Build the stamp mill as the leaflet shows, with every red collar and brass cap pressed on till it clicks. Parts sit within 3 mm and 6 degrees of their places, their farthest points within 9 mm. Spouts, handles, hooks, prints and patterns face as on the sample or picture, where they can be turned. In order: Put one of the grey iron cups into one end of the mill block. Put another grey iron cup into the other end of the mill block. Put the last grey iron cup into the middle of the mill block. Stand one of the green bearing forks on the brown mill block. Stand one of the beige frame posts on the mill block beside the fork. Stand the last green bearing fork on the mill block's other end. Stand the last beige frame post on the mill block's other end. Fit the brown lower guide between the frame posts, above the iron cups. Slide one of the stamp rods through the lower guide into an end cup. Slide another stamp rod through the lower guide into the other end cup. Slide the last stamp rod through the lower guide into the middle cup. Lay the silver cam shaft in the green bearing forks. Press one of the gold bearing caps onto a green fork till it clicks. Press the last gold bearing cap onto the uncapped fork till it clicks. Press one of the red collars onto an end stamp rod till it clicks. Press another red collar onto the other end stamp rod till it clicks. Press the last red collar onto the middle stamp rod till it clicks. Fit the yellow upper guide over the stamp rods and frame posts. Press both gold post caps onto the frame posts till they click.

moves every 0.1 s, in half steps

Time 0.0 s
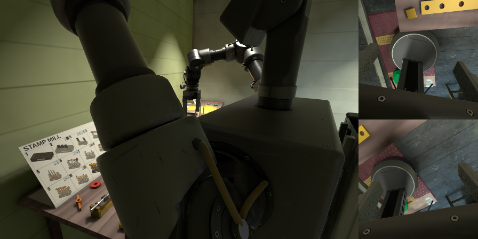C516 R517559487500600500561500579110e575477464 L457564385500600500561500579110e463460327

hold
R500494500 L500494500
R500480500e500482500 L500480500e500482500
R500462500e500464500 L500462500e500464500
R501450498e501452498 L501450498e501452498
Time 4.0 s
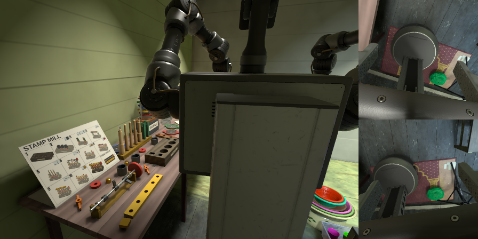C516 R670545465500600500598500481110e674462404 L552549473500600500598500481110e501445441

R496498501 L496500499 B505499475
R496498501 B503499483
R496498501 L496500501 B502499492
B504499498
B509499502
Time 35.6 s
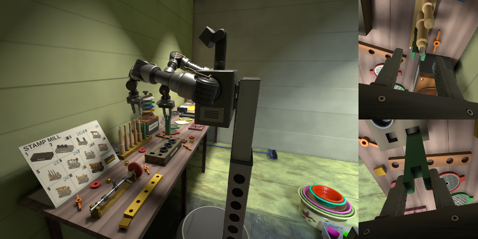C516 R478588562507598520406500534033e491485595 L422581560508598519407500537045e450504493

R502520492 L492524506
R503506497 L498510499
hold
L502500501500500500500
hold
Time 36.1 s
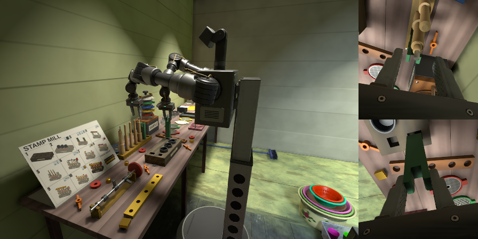C516 R478591561507598520406500534033e490487594 L421584560507598519406500534045e450506494

hold
R500510500 L501516502
R498522499 L503532505500498500500
R498528499 L504544507
R498526501 L504548509
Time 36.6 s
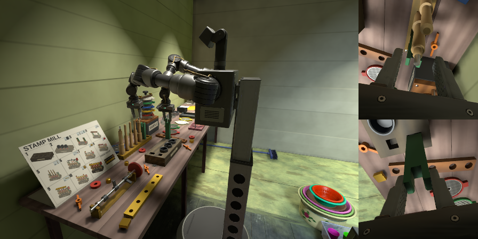C516 R478594561507598520406500534033e489490594 L422589561507598519406500534045e451510496

R500532500 L503550511
R500540500 L503550511
R500542500e488528491 L504550509
R499534502500500500500 L502546509
R499514502 L502536509
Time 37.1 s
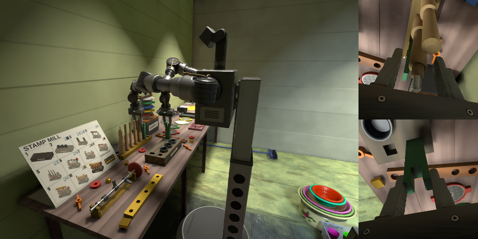C516 R478602561507598520406500534033e486496593 L423602564507598519406500534045e453519500

R500502500 L500524506
L497512503
L499504502
hold
R500502500500500500513 L500500500500500500460
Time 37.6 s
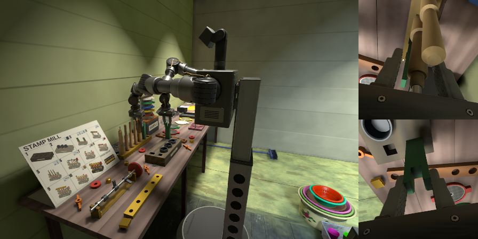C516 R478602561507598520406500534033e486496593 L423605565507598519406500534045e454521501

L500500500500500500460
L500500500500500500460
L500500500500500500469
hold
hold
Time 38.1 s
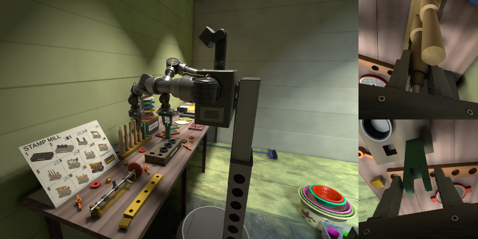C516 R478602561507598520406500534046e486496593 L423605565507598519406500534024e454522501

R500496500 L500496500
R500480500 L500480500
R500464500 L500462500
R502460499 L501456498
R502468499 L501462498
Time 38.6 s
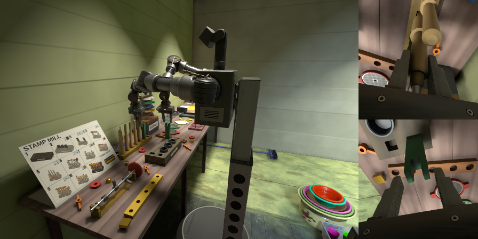C516 R478595561507598520406500534046e488491593 L423598565507598519406500534024e453517500

R500482500 L501478498
hold
hold
R500500500
R502496501 L502494499
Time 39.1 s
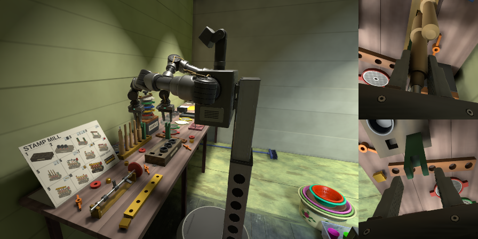C516 R478594561507598520406500534046e489490594 L423597565507598519406500534024e453515500

R501478504 L506474493
R496460514498500501500 L513452483
R486448536495500503500 L531436461
R478446558493500502508 L551432439
R464456575493500502500e548472562 L568442429
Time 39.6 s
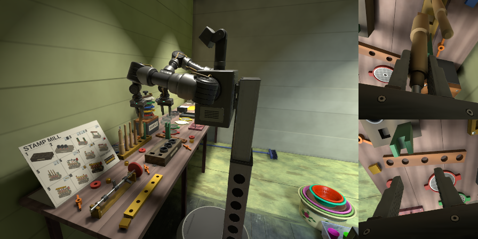C516 R474583570506599516406500534046e496483602 L430584556506598520406499533024e445505486

R454472581493500502500e541486556 L581456428
R440490577493500502500e526502542 L594468436
R428498568493500502500e510512525 L601478448e487472449
R415506548493500502500e491520502 L609484465e500470477
R406512527493500504500e474526481 L613488480
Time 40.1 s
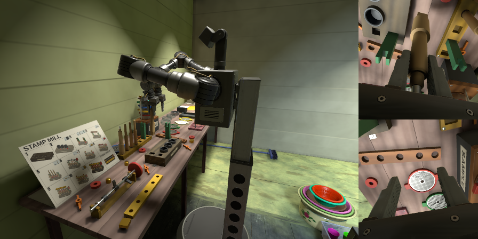C516 R456581587504599509406501534054e501483611 L455577542506598520406499534024e439498469

R404520502495500505500 L615492502
R403524483495500505500 L615496520
R407534467493500504500 L612508538
R416542459493500504500 L605518548
R432552459495500503500 L590534553
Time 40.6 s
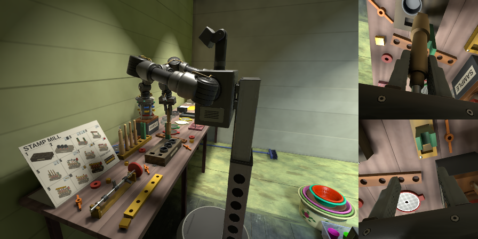C516 R433589582501600503406500534054e489494598 L483578550507598519406500534024e446497484

R448558463495500503500e464566455 L570548548
R466552472495500503500e477560477 L545550533
R483540485e489538493 L523540516
R495520495 L507524506
R499508496499500502500
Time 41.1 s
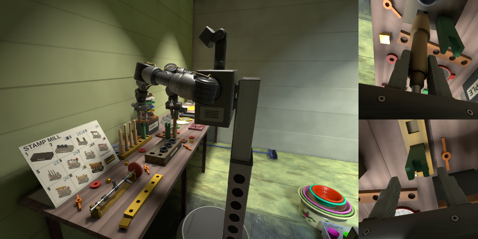C516 R427599577500600501406500534054e484506592 L491588556507598519406500534024e452505496

R501500496
hold
L500500500
R500506500 L500510500
R500512500 L501522498
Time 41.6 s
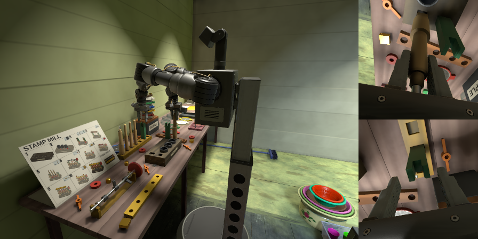C516 R427600577499600500406499534054e484506592 L492590556507598519406500534024e451505496

R500518500 L501526498
R500522500 L500526500
R501524498 L500532500
R501524498 L500540500500502500500
R500518500 L500542500
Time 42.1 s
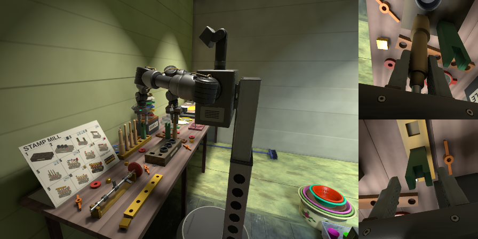C516 R427605577499600500406499534054e483510592 L492597556507598520406500534024e451511497

R499516502 L498536499
R499512502 L498518499
R499510502 L500502500
R498504499 L501500498
hold
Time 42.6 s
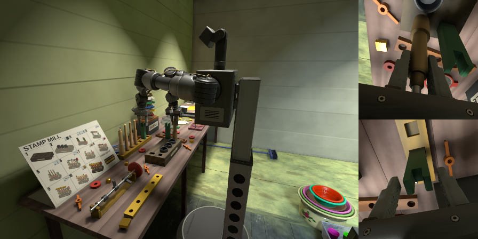C516 R427608577499600500406499534054e483512592 L491599556507598520406500534024e451513497

hold
R500498500500500500467 L501500498498500499513
hold
hold
L500500500500500500500
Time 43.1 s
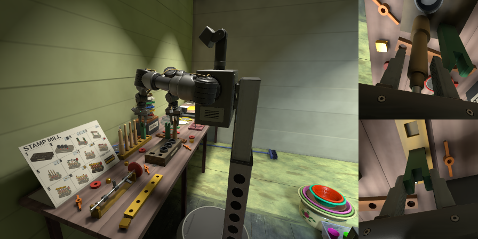C516 R427608577500600500406499534033e483512592 L491599556508598519406501534037e451513497

hold
hold
R502496499 L500496500
R502480499 L500478500
R500464500 L500460500
R500458500 L500456500
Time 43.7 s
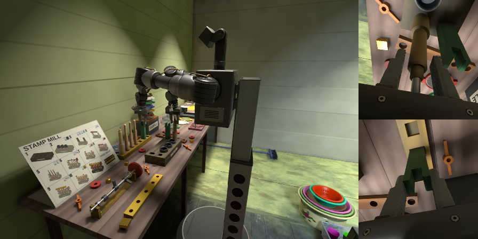C516 R427604577499600500406499534033e483510592 L491595556507598519406500534037e451510496

R501462498 L502462499
R500476500 L501478498
L500492500
hold
R500500500
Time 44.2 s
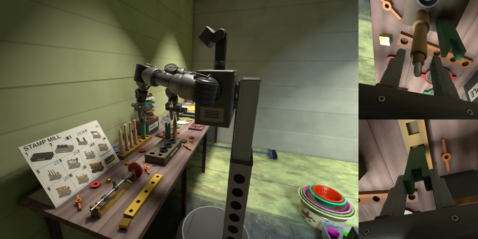C516 R427599577500600500406499534033e484506592 L491590556508598519406500534037e451507496

L500496500
L501472498
L499444498
L490422489499500502500
L479414478498500501500e500426467
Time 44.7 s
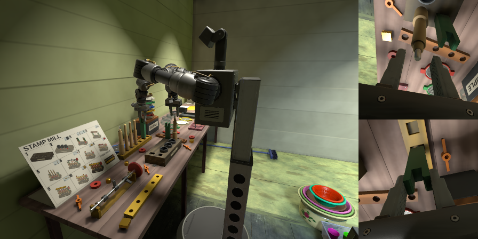C516 R427599577500600500406499534033e484506592 L491580555507598519406500534037e451499493

L454424457496500501500e494414443
L431442438493500502508e483428425
L416462428493500502500
L408478426493500502500
L401490430493500502500
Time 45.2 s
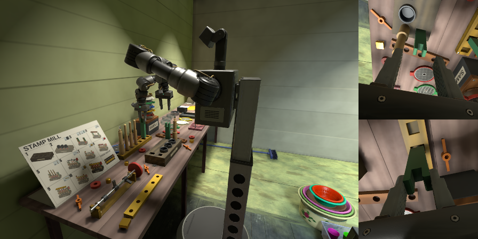C516 R427599577499600500406499534033e484506592 L473567540505599515406500534045e446485475

R501496498 L401496435493500502500
R508474494 L398500440493500502500
R517450484 L395504443493500502500e490488444
R535436462e518444511 L394508447493500502500e499480456
R554434438e520440509 L391508452493500502500e498486468
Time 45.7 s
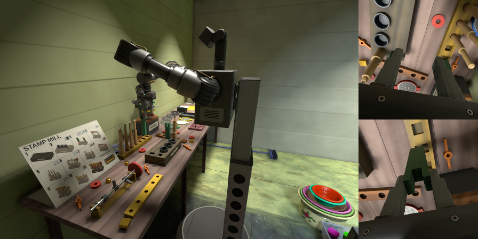C516 R430591573499600500406499534033e486500594 L446567525504600509406501534045e442483459

R564444422e515450504 L389510458493500502500
R565458412e510464494 L388514462495498505500
R560472404e501476480 L388524468495500505500
R558478397e495482465 L389534475493500504500
R551484393e488488451 L399548482
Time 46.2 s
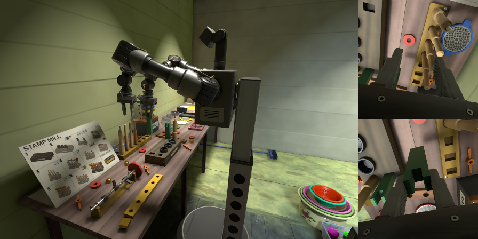C516 R446581550499600501406499534033e488490591 L417572515502600503406501534045e440486458

R545488392e485492440 L419558487495500503500
R538492388e482496427 L448558492495500503500
R532496386 L474548497
R524504384 L491526502
R518516385 L499510502499500502500
